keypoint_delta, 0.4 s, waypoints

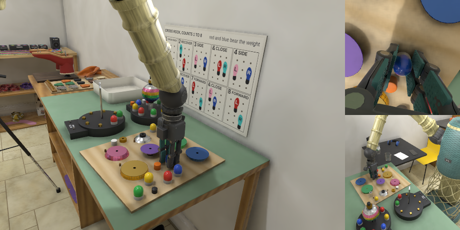R 14 452 679, 0 100 1, 69 0 -72, 25. Camera 1305, 2 39 92, 100 -5 0

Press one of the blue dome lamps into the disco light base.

R487470515518500482484500518
